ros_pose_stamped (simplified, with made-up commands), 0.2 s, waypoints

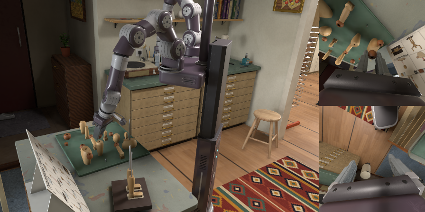R 306 -277 359, 0 0 -100, 0 100 0, 94. L 291 511 179, 37 -1 -93, 2 100 0, 24. Base. Camera -376 1427 799, 34 -86 -39, -92 -38 4
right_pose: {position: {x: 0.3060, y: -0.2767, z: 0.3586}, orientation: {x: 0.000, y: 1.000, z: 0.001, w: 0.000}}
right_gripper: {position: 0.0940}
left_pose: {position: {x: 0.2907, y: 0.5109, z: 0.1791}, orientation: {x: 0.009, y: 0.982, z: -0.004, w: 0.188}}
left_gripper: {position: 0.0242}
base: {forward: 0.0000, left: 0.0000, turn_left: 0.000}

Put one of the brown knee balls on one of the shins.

right_pose: {position: {x: 0.3059, y: -0.2765, z: 0.3587}, orientation: {x: 0.000, y: 1.000, z: 0.001, w: 0.001}}
left_pose: {position: {x: 0.2523, y: 0.5515, z: 0.2005}, orientation: {x: -0.055, y: 0.981, z: 0.008, w: 0.188}}
left_gripper: {position: 0.0194}
